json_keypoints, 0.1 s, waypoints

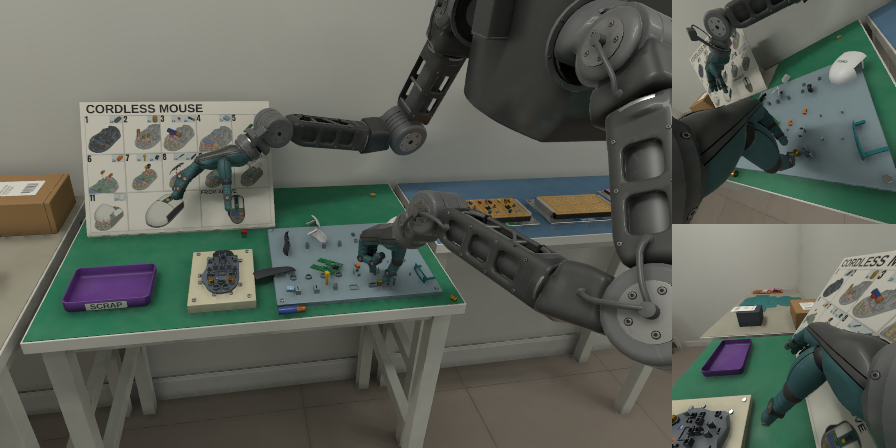R 605 -178 98, 31 52 -79, 93 -34 14, 96, tips 15 -12 123, 21 106 124, 4 106 125, -13 107 122. L 265 48 38, 4 -6 -100, -50 86 -7, 9, tips 15 -29 125, 15 -64 126, 6 -44 74, -10 -40 66. Base. Camera 525 782 587, -19 -84 -50, -98 19 5
{"right": {"points": [567.2, -240.7, 193.1, 550.7, -158.0, 89.8, 658.5, -197.7, 106.0], "thumb": [14.9, -12.1, 123.1], "index": [21.1, 105.7, 124.2], "middle": [4.0, 106.4, 125.3], "ring": [-12.5, 106.7, 121.6]}, "left": {"points": [260.8, 55.0, 157.9, 257.8, 60.4, 37.2, 272.6, 35.1, 39.3], "thumb": [14.6, -29.3, 124.9], "index": [15.1, -63.9, 125.6], "middle": [6.2, -43.6, 74.0], "ring": [-10.0, -40.0, 65.7]}, "base": [0.0, 0.0, 0.000]}

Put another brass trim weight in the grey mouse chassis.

{"right": {"points": [567.2, -240.6, 193.2, 550.5, -158.3, 89.7, 658.4, -197.7, 105.9], "thumb": [14.9, -12.0, 123.1], "index": [21.1, 105.6, 124.3], "ring": [-12.6, 106.7, 121.6]}, "left": {"points": [255.3, 50.5, 143.4, 252.5, 56.1, 22.6, 267.3, 30.7, 24.7], "thumb": [14.5, -29.3, 124.8], "index": [14.8, -64.5, 125.6], "middle": [6.4, -43.5, 73.7], "ring": [-10.0, -40.2, 64.4]}, "base": [0.4, -0.1, 0.000]}
